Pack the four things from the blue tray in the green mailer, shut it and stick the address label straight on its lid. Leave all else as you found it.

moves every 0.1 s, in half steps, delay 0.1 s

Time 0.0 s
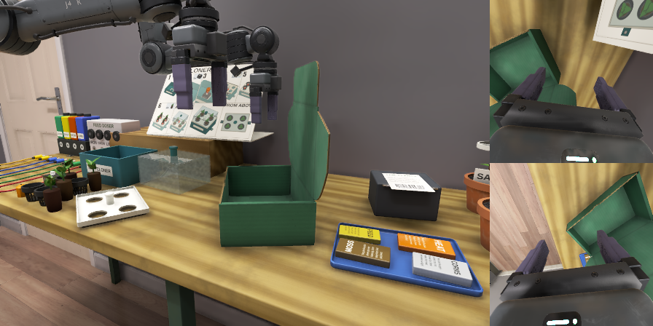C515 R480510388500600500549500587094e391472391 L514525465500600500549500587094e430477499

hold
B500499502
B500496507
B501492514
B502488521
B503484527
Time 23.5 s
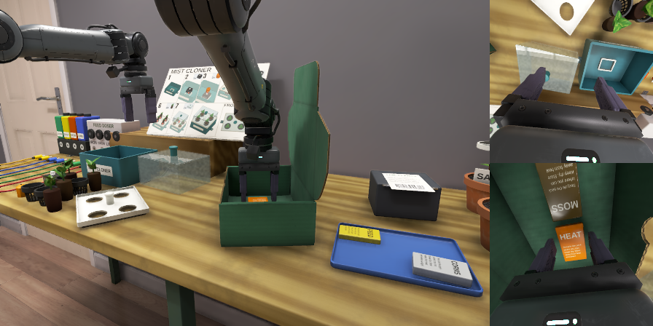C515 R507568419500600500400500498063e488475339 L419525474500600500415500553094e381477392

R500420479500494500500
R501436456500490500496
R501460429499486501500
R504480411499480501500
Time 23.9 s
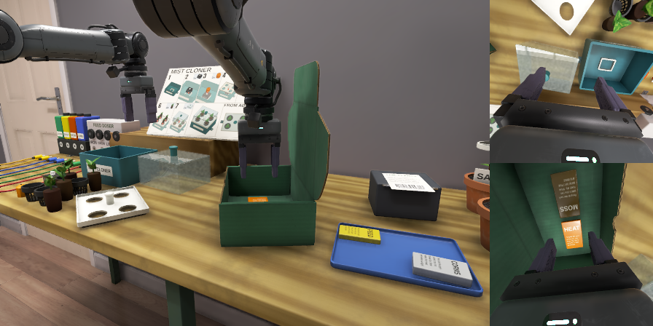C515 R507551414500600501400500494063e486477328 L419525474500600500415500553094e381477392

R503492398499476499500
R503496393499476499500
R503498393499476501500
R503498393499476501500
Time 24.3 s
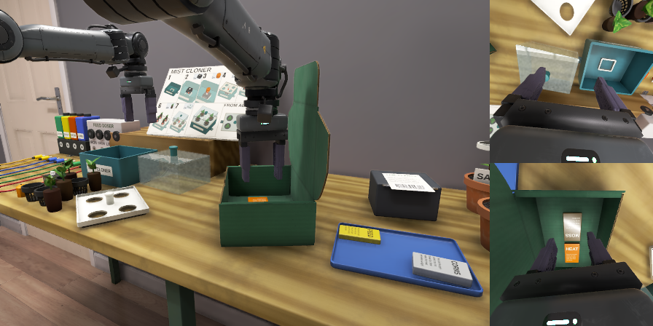C515 R508548393501600500403501478059e481476308 L419525474500600500415500553094e381477392

R503498393500476500500
R506498393500476500500
R512500396500476500500
R518502400500476500500
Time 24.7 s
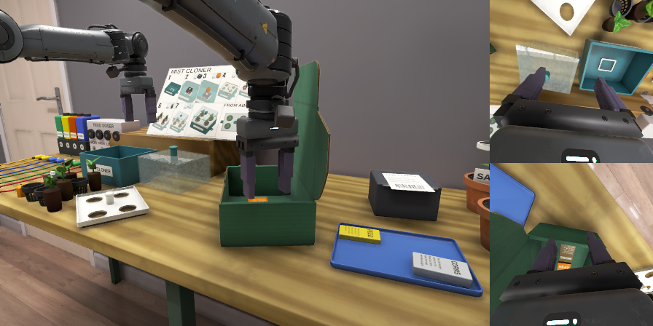C515 R509547369500600500408500460059e471471291 L419525474500600500415500553094e381477392

R531504405500476500500e450478475
R548506412499476499500e458488498
R563510430499476499500e482504522
R578512446500476500500e511518536
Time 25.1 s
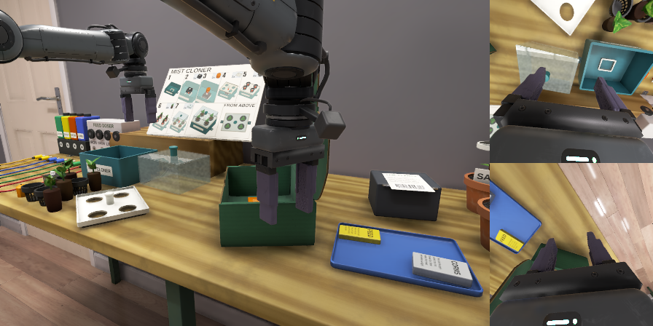C515 R516548348500600500418500443059e461466284 L419525474500600500415500553094e381477392

R588514470500476500500e540528545
R594516491500476500500
R594516518499476499500
R587514540499478499500
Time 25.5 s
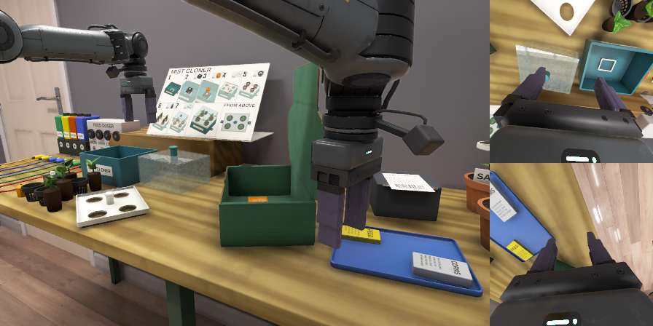C515 R535552340500600501430500428059e468472294 L419525474500600500415500553094e381477392

R574514562500478500500
R558516580500476500500
R542518592499476499500
R529518595500476500500
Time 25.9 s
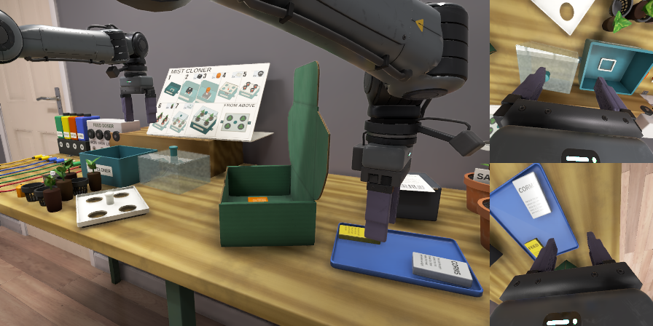C515 R551555353500600500444500417059e489475302 L419525474500600500415500553094e381477392

R517518597500476500500
R512516594500478500500
R508514578500482500500
R504510558501488499500
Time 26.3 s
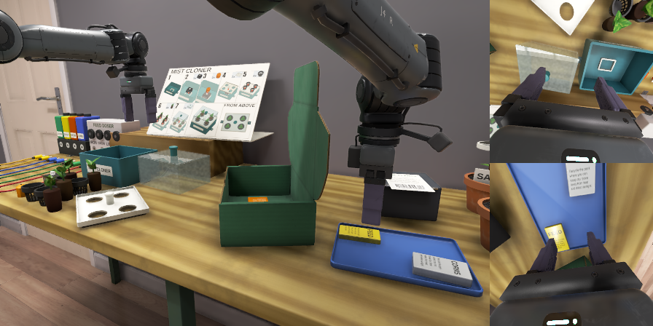C515 R556559374500600500460500408059e504474313 L419525474500600500415500553094e381477392

R501506531501494499500
hold
hold
hold
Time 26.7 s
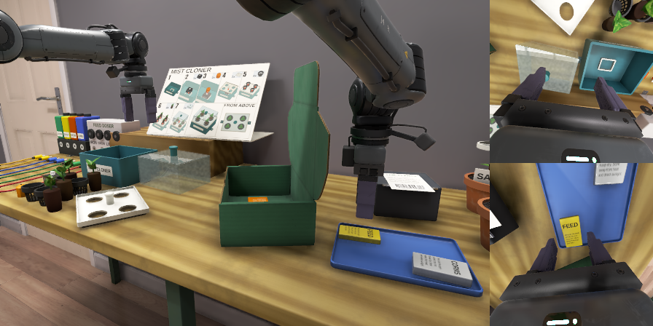C515 R557561382500600500466500406059e509473318 L419525474500600500415500553094e381477392

R499518501e498500504
R497536503
R494546503
R499546501
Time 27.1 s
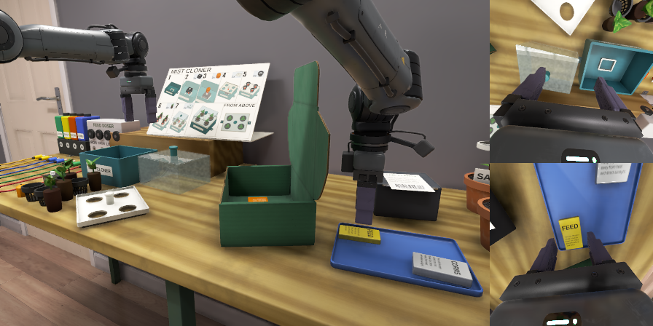C515 R556565383500600500466500406059e509473319 L419525474500600500415500553094e381477392

R500536500
R500522500
R500512500
hold
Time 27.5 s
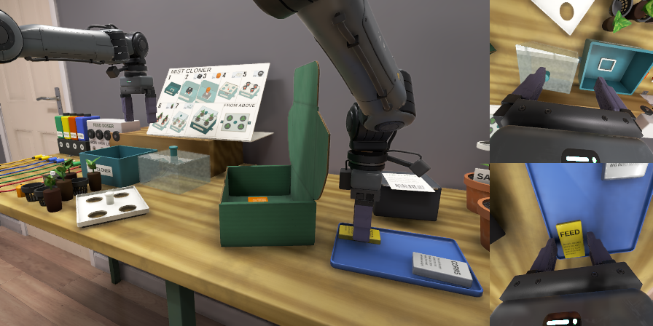C515 R556573383500600500466500406059e512472322 L419525474500600500415500553094e381477392

hold
R499500501500500500483
hold
hold
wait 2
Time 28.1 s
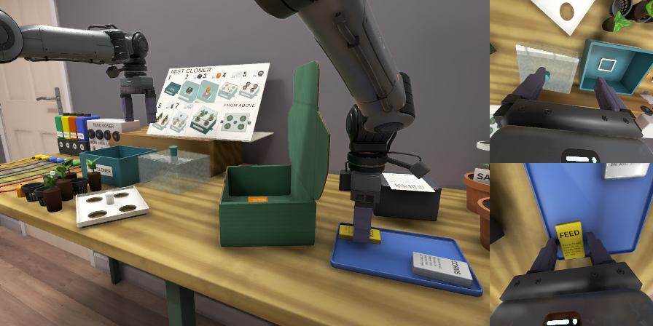C515 R556573383501600500466500406059e512472322 L419525474500600500415500553094e381477392

hold
hold
R500502497500500500497
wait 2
R499484490499502501500
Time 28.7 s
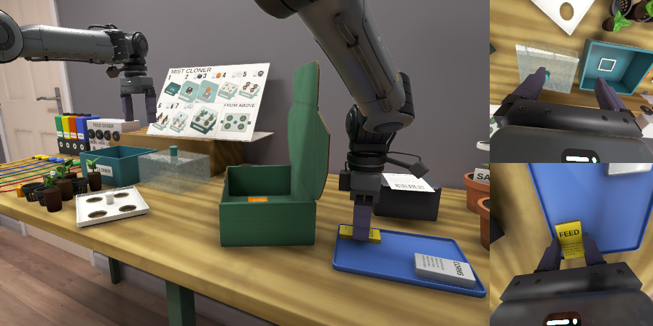C515 R556573383501600500466501406043e512472322 L419525474500600500415500553094e381477392

R498464477499504501500
R498456456500510500500
R497458433500516500500
R492466413500520500500
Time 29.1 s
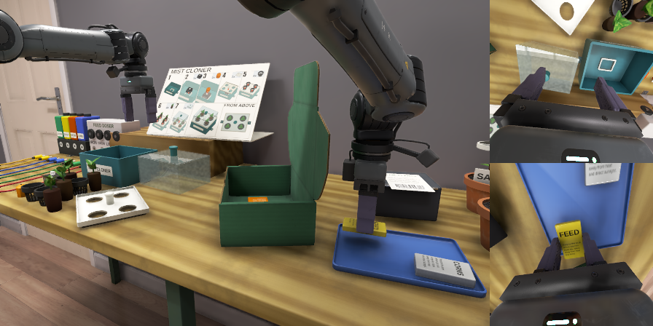C515 R556565376500600500460500408043e508473316 L419525474500600500415500553094e381477392

R489472400500522500500e434506438
R478474397500524500500
R464476403500524500500
R450476414499524501500
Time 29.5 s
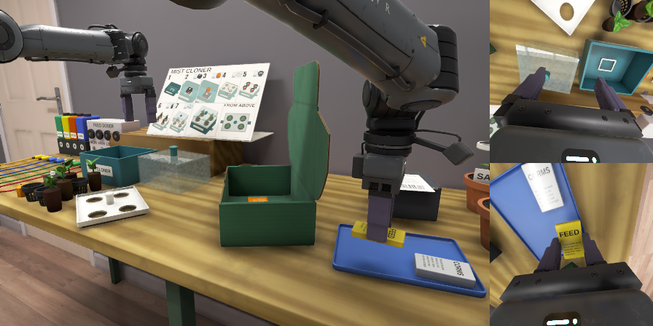C515 R552559355501600500445501416043e494474302 L419525474500600500415500553094e381477392

R435474427499524501500
R419474449500524500500
R410476471500524500500
R405476499500524500500
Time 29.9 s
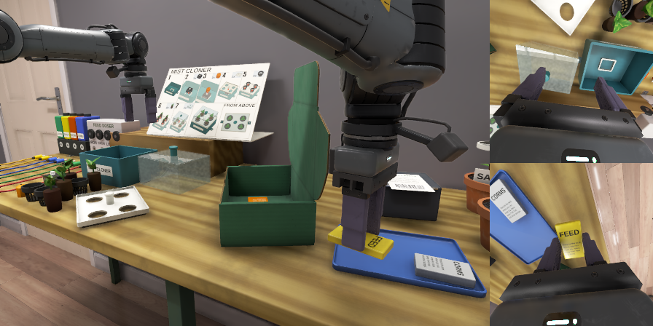C515 R536553340500600500431501428043e475472293 L419525474500600500415500553094e381477392

R407476522500524500500
R417480545499524501500
R430484565499524501500
R447486585500524500500
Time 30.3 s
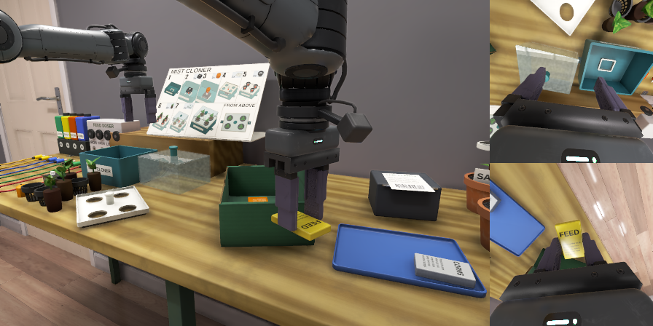C515 R517548347500600500418500442043e462467285 L419525474500600500415500553094e381477392

R461492594501524501500
R476498602501524501500
R487500608500522500500
R495502609500522500500
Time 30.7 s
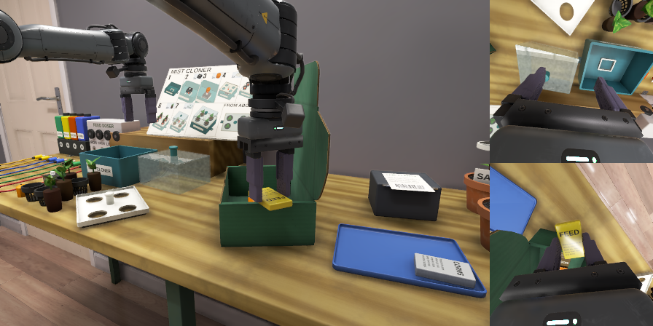C515 R509547368500600500409500458043e469470289 L419525474500600500415500553094e381477392

R495502609500524500500
R495502609500524500500
R498502609501524499500
R498502609503524500500
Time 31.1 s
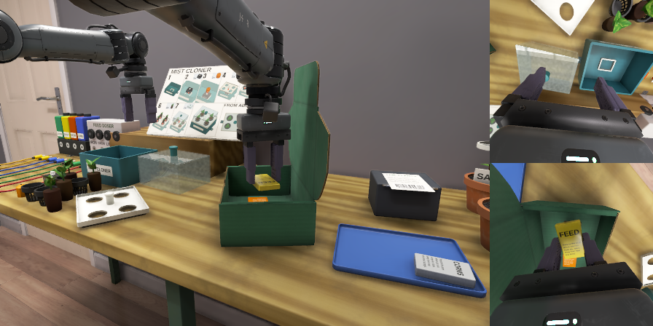C515 R508547393500600499403500476043e480476306 L419525474500600500415500553094e381477392

R497504607501522501500
R496512600500520500500
R497522586500520500500
R498546561500514500500
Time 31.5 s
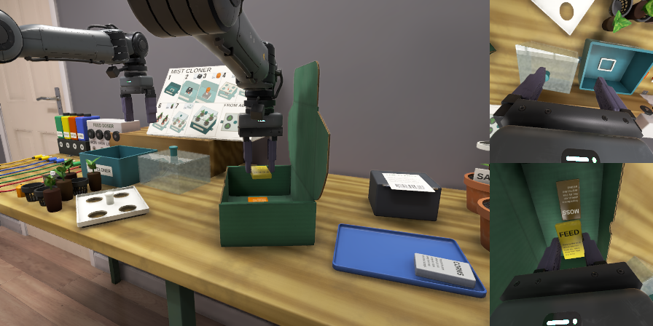C515 R508550416500600499400500493043e486477327 L419525474500600500415500553094e381477392

R498566540501508499500
R499576517
R500572503
R499554499501500501500
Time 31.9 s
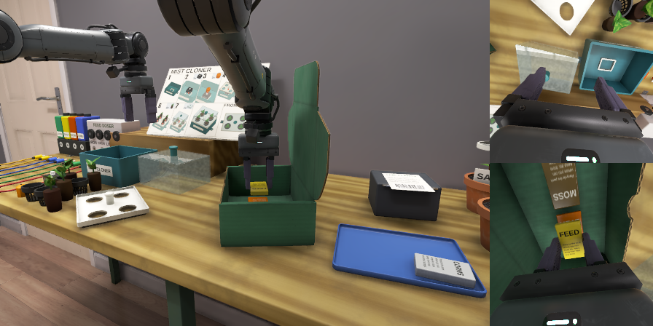C515 R507564423501600499400501499043e489474341 L419525474500600500415500553094e381477392

R500534500501500501511
R501516499
hold
hold
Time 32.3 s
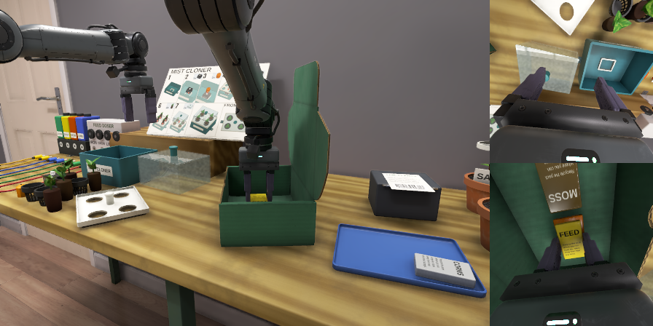C515 R507571423500600500400500499048e490473345 L419525474500600500415500553094e381477392

hold
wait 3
R500476500
R500448500
R500428494
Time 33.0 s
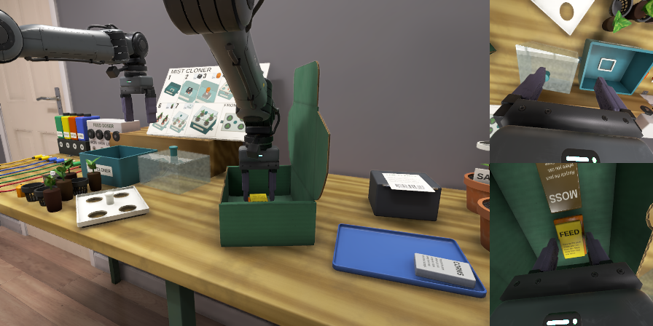C515 R507568423500600500400500498054e490473344 L419525474500600500415500553094e381477392

R501420486500498500506
R501432465500492500500
R502450439499486499500
R502472412497482500500
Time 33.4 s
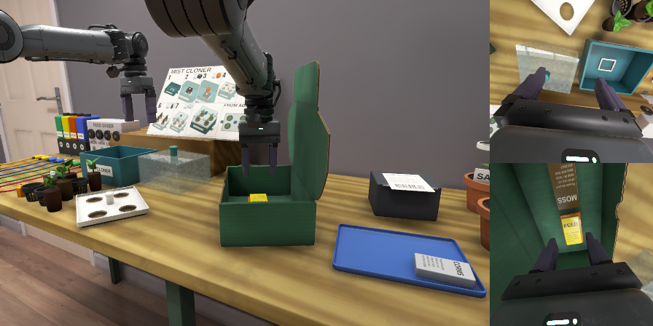C515 R507552420500600501400500496060e487476333 L419525474500600500415500553094e381477392

R503490398499478501500
R503498390500478500500
R502498388500478500500
R502498388499476501500
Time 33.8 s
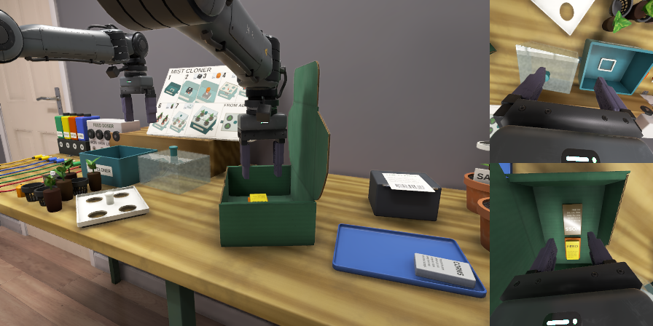C515 R508548398500600500402500481060e482477313 L419525474500600500415500553094e381477392

R502498391499476501500
R503498393500476500500
R505498391500476500500
R510500392499478499500
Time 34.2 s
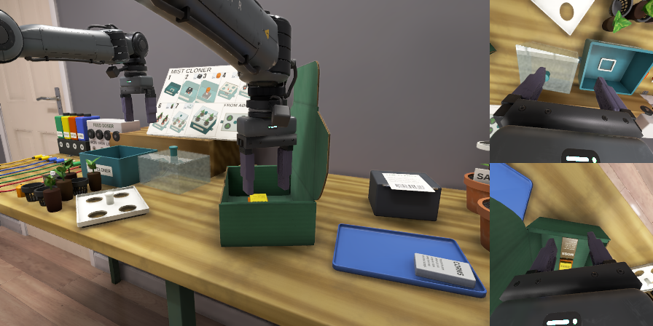C515 R509547374500600500407500463060e473472294 L419525474500600500415500553094e381477392

R520500396499478499500e449470452
R538504404500476500500e446480481
R550510415500478500500
R570512432500478500500
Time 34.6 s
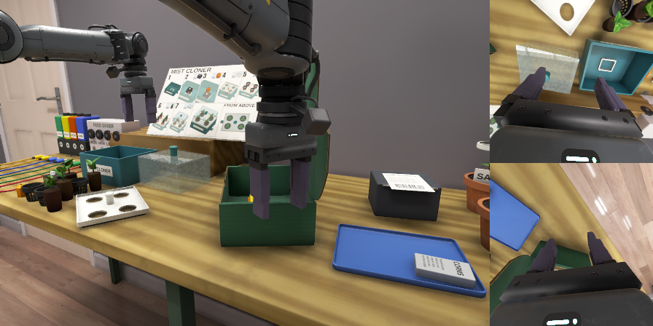C515 R514548351500600500416500446060e462466284 L419525474500600500415500553094e381477392

R585516451500476500500
R595518477500476500500
R602518494497478500500
R604520512497478500500
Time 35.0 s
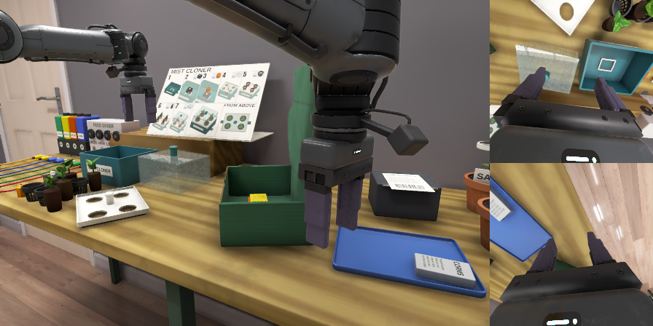C515 R531551339500600501427501432060e466470291 L419525474500600500415500553094e381477392

R605520524499478499500
R605520530500478500500
R602522533500478500500e604500533
R597522534501478499500
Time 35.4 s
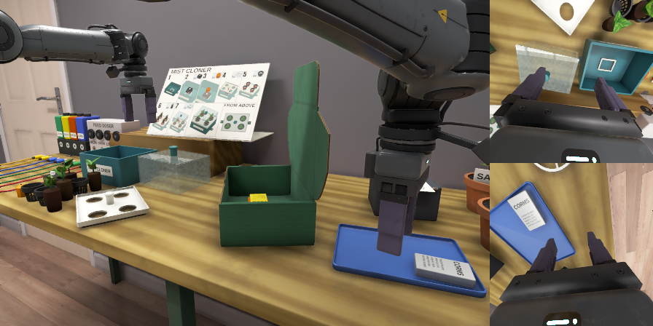C515 R555556344500600500439500420060e489474299 L419525474500600500415500553094e381477392

R590522532501478499500
R578516524499482499500
R556512517499488499500
R528508510500494500500
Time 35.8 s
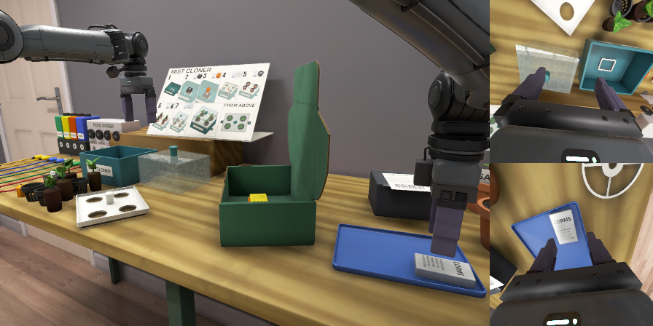C515 R575561351500600500453500412060e511471306 L419525474500600500415500553094e381477392

hold
hold
hold
hold
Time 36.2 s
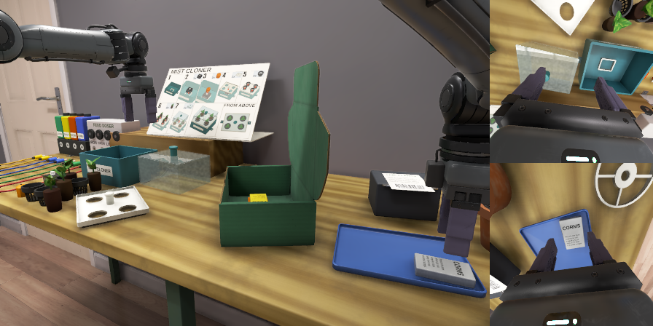C515 R579561352500600500455500410060e515470308 L419525474500600500415500553094e381477392

R500500500
R493508504
R481524509
R474538513
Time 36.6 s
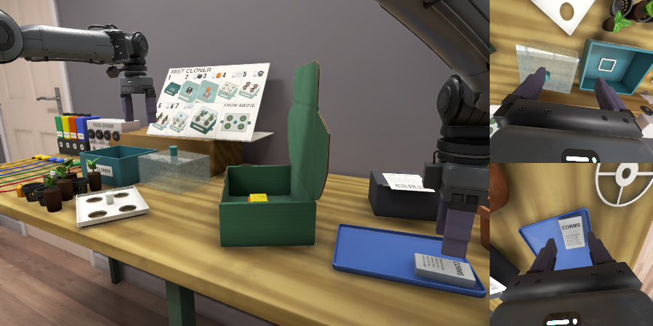C515 R578563352500600500455500411060e515470308 L419525474500600500415500553094e381477392

R475546511
R484542509
R493534504
R499520501
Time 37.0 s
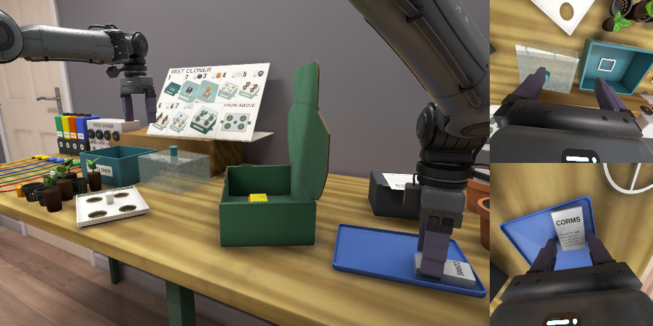C515 R573572355500600500455500411060e515470310 L419525474500600500415500553094e381477392

hold
hold
R500500500500500500487
hold
hold
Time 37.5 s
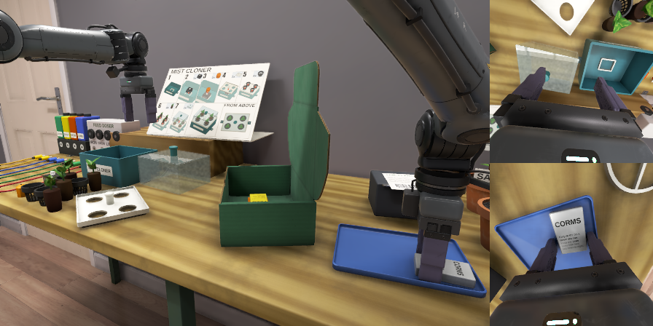C515 R573574355500600500455500411060e516470311 L419525474500600500415500553094e381477392

hold
hold
hold
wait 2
R493482498500502500500
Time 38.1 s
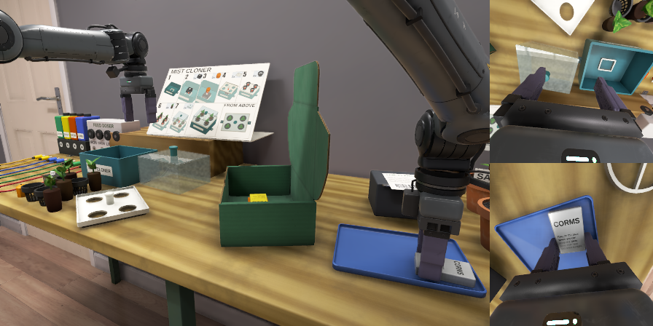C515 R573574355500600500455500411049e516470311 L419525474500600500415500553094e381477392

R483464493500506500500e465510475
R464456481500510500500e441514464
R445454471500514500500e424516460
R427458463500520500500
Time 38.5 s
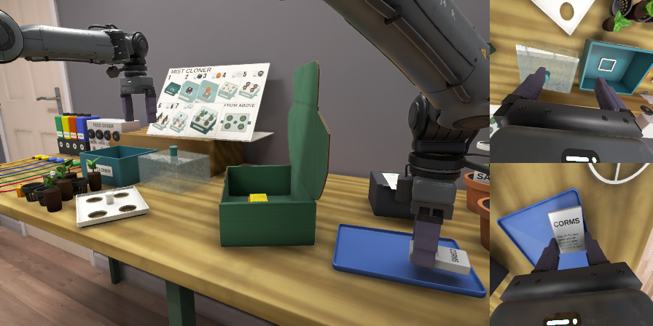C515 R567566352500600500450500413049e508472306 L419525474500600500415500553094e381477392

R415462458500526500500
R409464458500528500500
R407466459499526501500
R406470466499526501500
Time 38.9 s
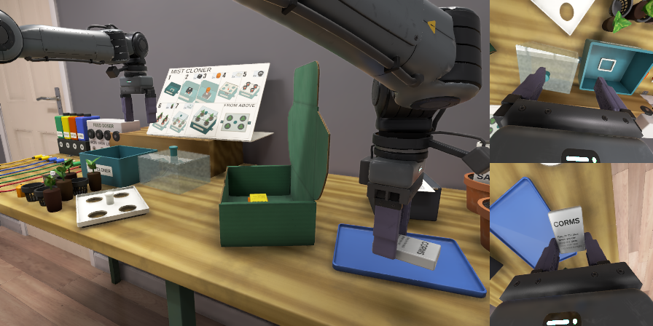C515 R548557343501600500435501424049e486474297 L419525474500600500415500553094e381477392

R405472478500526500500
R404474495501526501500
R407474513501526501500
R414476536500526500500
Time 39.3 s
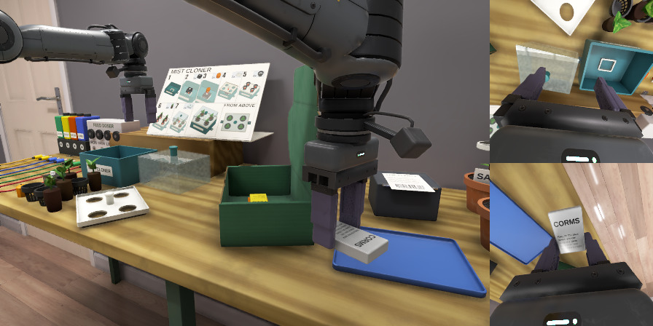C515 R528551340500600500421500439049e465470290 L419525474500600500415500553094e381477392

R423480555499526501500
R439484573500526500500
R457490587500526500500
R472496595500526500500
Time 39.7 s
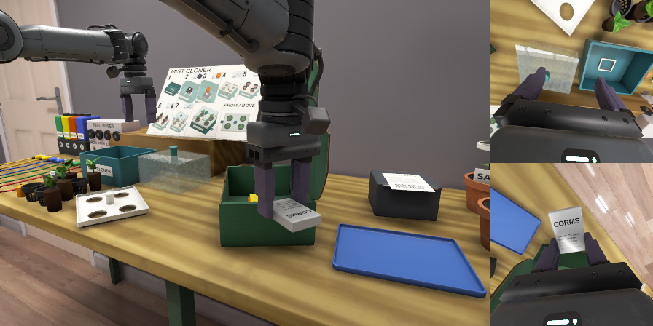C515 R512547354500600500410500456049e462466283 L419525474500600500415500553094e381477392

R483500604501526501500
R491502604501524501500
R495504606500524500500
R497504605500526500500
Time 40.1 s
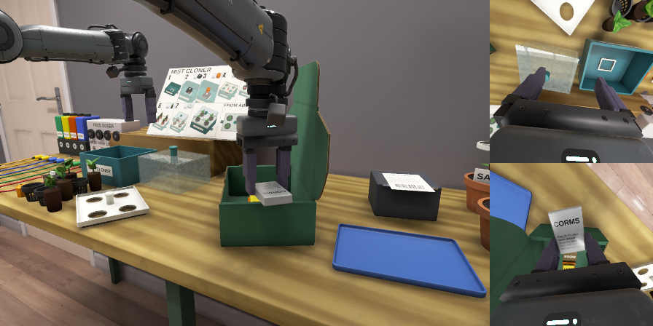C515 R508547376500600500403500475049e472472293 L419525474500600500415500553094e381477392

R497506602500526500500
R496516592500522500500
R498528579500518500500
R497550554501514501500
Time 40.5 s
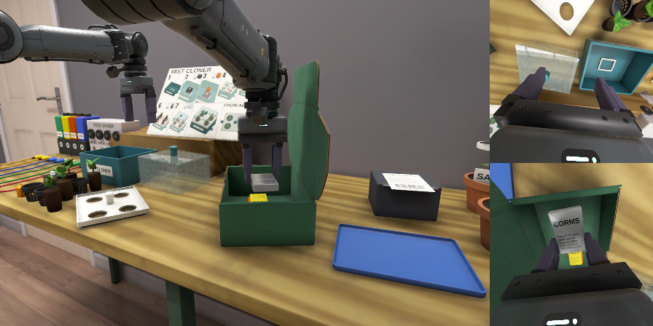C515 R508550398500600499400500493049e481477311 L419525474500600500415500553094e381477392

R497570532503508500500
R498576513501504499500
R500568503
R500550500
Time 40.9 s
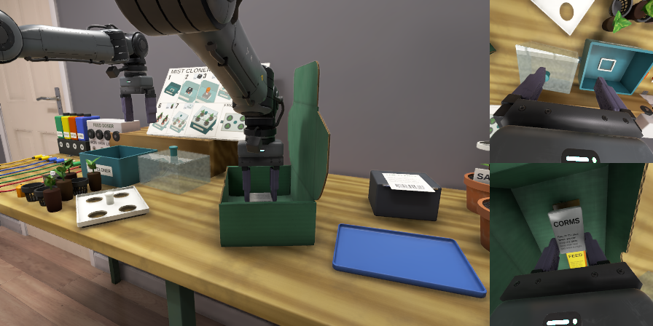C515 R507565404500600500400500499049e485477322 L419525474500600500415500553094e381477392

R500530500500498500511
R500514500
R500504500
hold
